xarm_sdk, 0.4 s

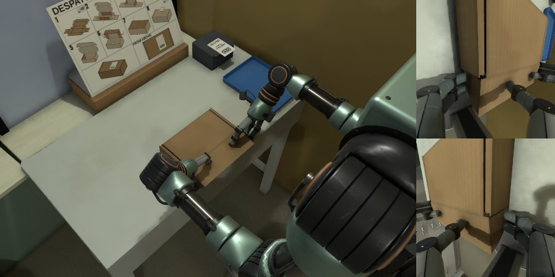R 447 -75 52, 7 60 -80, 6 -80 -59, 66, tips 0 -44 145, 12 40 147, -12 39 146. L 446 101 52, 7 -60 -80, -5 -80 59, 65, tips 0 44 145, 12 -38 146, -12 -38 146. Base. Camera 72 476 926, 41 -44 -80, -71 -70 3
right.set_servo_cartesian([446.7, -75.0, 52.2, -143.5, -5.2, 0.4])
right.set_gripper_position(447)
right.move_thumb(0.0, -43.8, 145.0)
right.move_index(11.5, 39.8, 146.6)
right.move_middle(-11.5, 39.4, 146.4)
left.set_servo_cartesian([446.4, 100.8, 52.4, 143.3, -5.3, 0.0])
left.set_gripper_position(438)
left.move_thumb(0.0, 43.9, 145.0)
left.move_index(11.5, -38.2, 146.2)
left.move_middle(-11.5, -38.2, 146.2)
base.move(0.0, 0.0, 0.0)

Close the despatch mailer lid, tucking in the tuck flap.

right.set_servo_cartesian([450.9, -75.3, 91.4, -143.8, -5.2, 0.3])
right.set_gripper_position(418)
right.move_thumb(0.0, -39.9, 144.9)
right.move_index(11.5, 40.0, 146.6)
right.move_middle(-11.5, 40.0, 146.4)
left.set_servo_cartesian([450.6, 102.6, 92.2, 143.7, -5.2, 0.1])
left.set_gripper_position(413)
left.move_thumb(0.0, 39.6, 145.1)
left.move_index(11.5, -38.6, 146.7)
left.move_middle(-11.5, -38.6, 146.7)
base.move(0.0, 0.2, 0.0)
